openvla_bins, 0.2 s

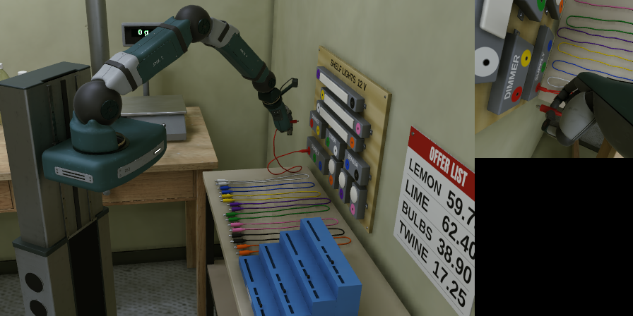R 186 -123 1885, 38 6 92, 8 99 -9, 0, tips 19 34 107, 19 54 109, 6 45 63. Base. Camera 854, 2 -91 -41

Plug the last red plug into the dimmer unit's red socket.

142 130 131 128 131 129 0 128 128 128 128 128 128 128 128 128 128 128 128
